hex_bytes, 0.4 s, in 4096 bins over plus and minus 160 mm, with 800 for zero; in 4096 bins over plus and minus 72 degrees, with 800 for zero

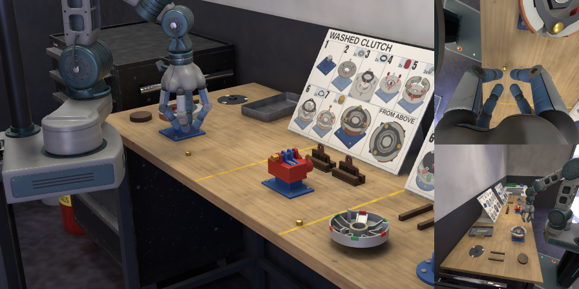R -106 565 1679, 2 100 2, 99 -2 -11, 28, tips 0 -24 158, 23 0 157, 0 24 158, -23 0 158. Base. Camera 654, -2 35 94, 100 5 0

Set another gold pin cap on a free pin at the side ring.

7D28089158187F67F3D29800800800800800800800800800800800800800800800
